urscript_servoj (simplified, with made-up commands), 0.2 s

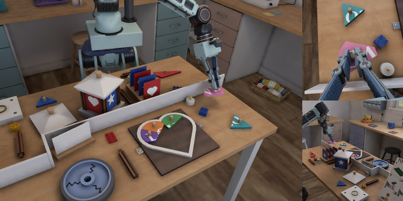R joints 5 55 62 103 88 -49 81, 548 356 100, 48 18 -86, 35 -93 1, 12. Torso joints 331. Base. Camera 1282 -181 674, -74 26 -62, 30 95 4
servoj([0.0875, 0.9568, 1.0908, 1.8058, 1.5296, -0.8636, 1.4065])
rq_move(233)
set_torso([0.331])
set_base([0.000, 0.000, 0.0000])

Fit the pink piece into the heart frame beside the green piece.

servoj([0.2001, 0.9454, 1.1144, 1.8097, 1.5647, -0.8435, 1.3166])
rq_move(255)
set_torso([0.330])
